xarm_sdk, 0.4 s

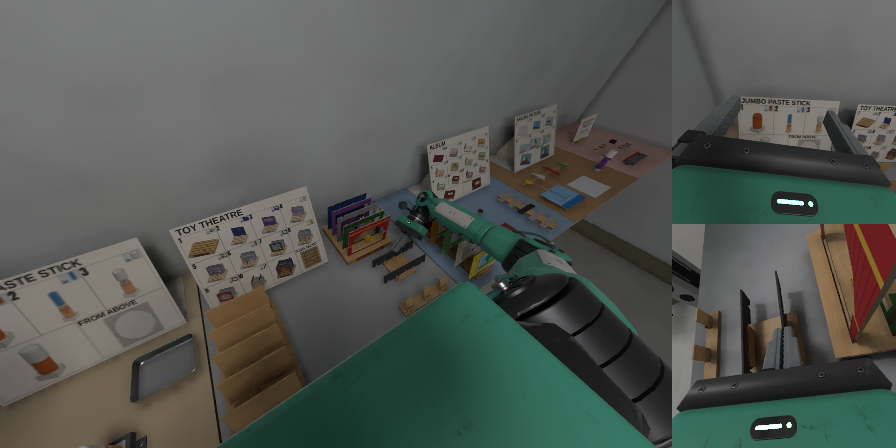R 462 -500 56, -17 74 -65, 96 -1 -27, 2. L 468 516 483, 95 -11 -29, -13 -99 -5, 110. Base. Head -30 46. Camera 123 -41 729, 60 -35 -72, -50 -86 0
right.set_servo_cartesian([462.2, -500.4, 56.1, -157.4, -44.9, 72.8])
right.set_gripper_position(16)
left.set_servo_cartesian([467.5, 515.5, 482.8, -169.9, -72.8, -17.0])
left.set_gripper_position(850)
base.move(0.0, 0.0, 0.0)
head.move(-30.2, 45.8)

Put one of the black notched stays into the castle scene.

right.set_servo_cartesian([469.6, -501.1, 134.8, -160.1, -44.1, 63.0])
right.set_gripper_position(0)
left.set_servo_cartesian([467.3, 515.6, 482.9, -169.9, -72.9, -17.0])
base.move(-0.1, 0.0, 0.0)
